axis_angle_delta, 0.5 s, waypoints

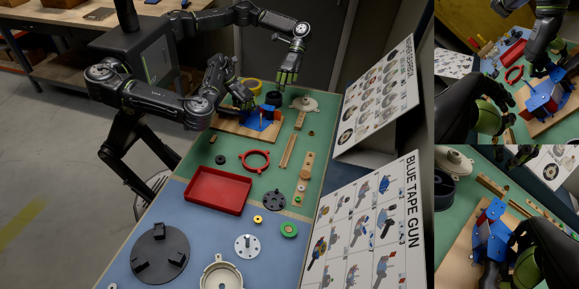R 399 112 69, 0 -2 -100, 99 -11 0, 16, tips 17 25 107, 17 68 108, 6 44 64, -10 42 57, -22 41 52. L 525 200 148, -3 -25 -97, 9 96 -26, 7, tips 14 -36 124, 24 -58 125, 6 -57 125, -10 -40 66, -21 -39 59. Base. Camera 712 -769 799, -33 63 -70, 92 40 -7

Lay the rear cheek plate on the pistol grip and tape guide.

right position: 0.0 -0.1 -0.3; gripper: 0.1; thumb: 0.0 0.4 -0.2; index: 0.0 -0.3 -0.1; middle: 0.0 0.0 0.0; ring: 0.0 0.0 0.0; little: 0.0 0.0 0.0
left gripper: 0.7; thumb: 0.0 0.0 0.0; index: 0.0 0.0 0.0; middle: 0.0 0.0 0.0; little: 0.0 0.0 0.0
base: 0.0 0.0 0.0
